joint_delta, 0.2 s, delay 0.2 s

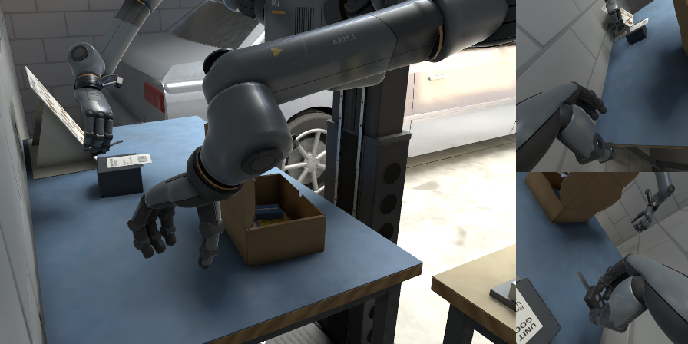R joints 89 77 -126 95 -9 37 51, 541 -222 957, 24 8 -97, -10 99 5, 26, tips 16 22 123, 25 67 125, 6 62 124, -14 58 121. L joints 40 90 -50 95 131 -52 -65, 541 376 989, 4 -8 -100, -46 88 -9, 51, tips 17 -13 123, 27 -81 125, 6 -81 124, -16 -81 121. Torso joints 727. Base. Camera 704 872 1306, -45 -81 -38, -87 49 -1

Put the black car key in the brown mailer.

R504507498511495495502485t502511498i499491497m500498499r500500500 L495510502509507505497501t500500500i500500500m500500500r500500500 B448500504
